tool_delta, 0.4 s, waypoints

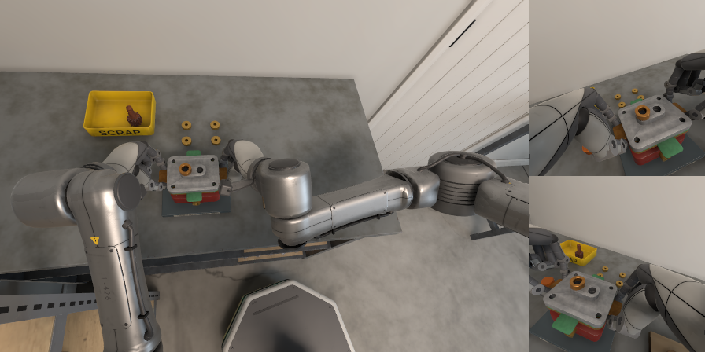R -12 556 246, -37 93 -5, -12 0 99, 15, tips 15 29 134, 16 72 135, 7 48 67, -11 47 60. L -144 555 230, 37 93 4, 11 0 -99, 14, tips 15 -29 134, 16 -72 135, 7 -48 68, -11 -46 60. Base. Camera 1506, 14 91 40, 99 -15 0

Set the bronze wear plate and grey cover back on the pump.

R498500504500500500485t501519494i504479493m500500500r500499500 L498499505500500500486t506480495i503519494m500500500r500500500 B500500500
